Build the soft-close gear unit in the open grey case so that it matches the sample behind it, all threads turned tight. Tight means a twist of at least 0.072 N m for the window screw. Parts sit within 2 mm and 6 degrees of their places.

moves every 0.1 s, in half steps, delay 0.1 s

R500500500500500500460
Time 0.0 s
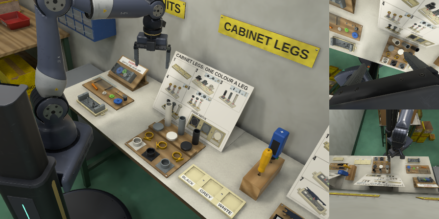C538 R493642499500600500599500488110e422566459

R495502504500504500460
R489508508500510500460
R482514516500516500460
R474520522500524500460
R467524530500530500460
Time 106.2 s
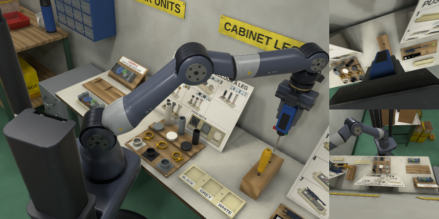C538 R608650430500600500573500432042e524596423

R497524500
R497512500
R497504500
hold
hold
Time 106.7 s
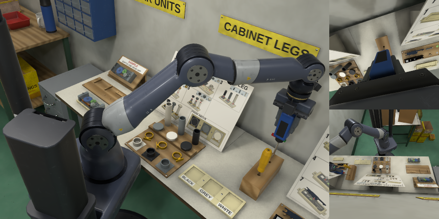C538 R609658430500600500573500432042e524597423

hold
hold
hold
R494496500
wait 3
R497502500
R496508502499500502500
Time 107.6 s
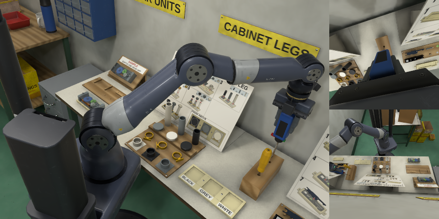C538 R608658430500600500573500432042e524596423

R494512500
R496516499
R496526499
R497536500
R497542500
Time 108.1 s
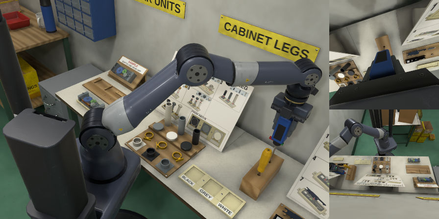C538 R608663430500600499573500432042e524597423

R497546500
R497546500
R494544500
R494532500
R496518499
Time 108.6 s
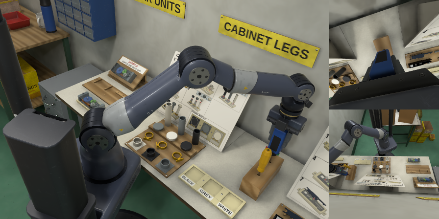C538 R608676430500600499573499432042e526599423

R497508500
hold
R496498502
hold
hold
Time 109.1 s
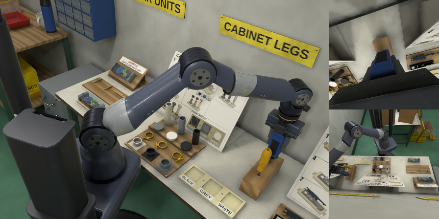C538 R608679430500600499573499432042e527599423

R496498499502500501516
hold
hold
hold
R499498502
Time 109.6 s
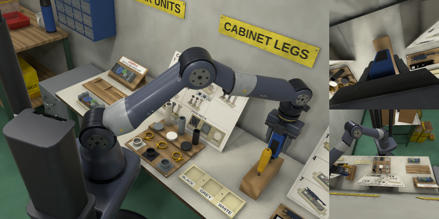C538 R608679430500600499573500432058e526599423

R499488502
R497474500
R498456499
R498440499
R500424500
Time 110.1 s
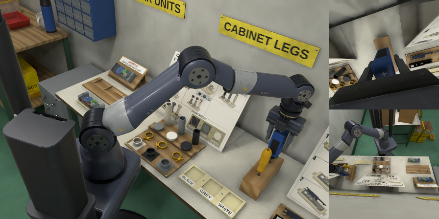C538 R608674430500600500573500432058e526598423

R497414500
R480418499
R460432497
R436458495
R417482492
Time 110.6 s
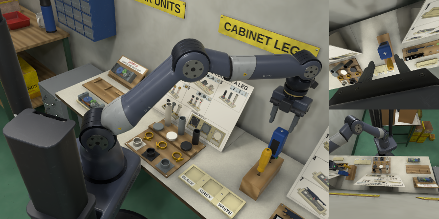C538 R604654430500600500573500432058e520592422

R407492492
R409492493
R421494493
R440496496
R461496496
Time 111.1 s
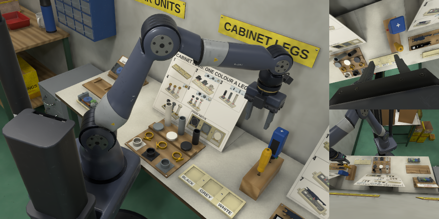C538 R581651428500600500573499432058e499575421

R479498497
R490500499
hold
hold
hold
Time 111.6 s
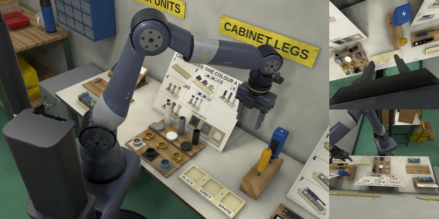C538 R575651427500600500573500432058e494573420

hold
hold
R500500500
hold
hold
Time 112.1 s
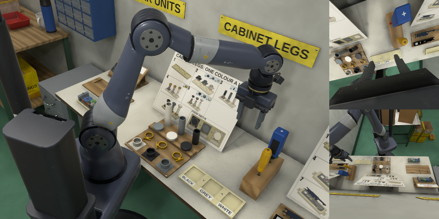C538 R575651427500600500573500432058e494573420

hold
hold
hold
hold
hold
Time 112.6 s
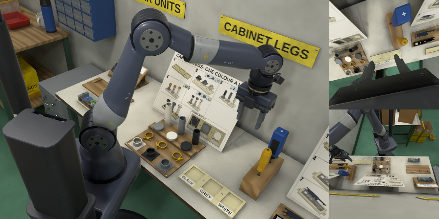C538 R576651427500600500573500432058e494573420

done
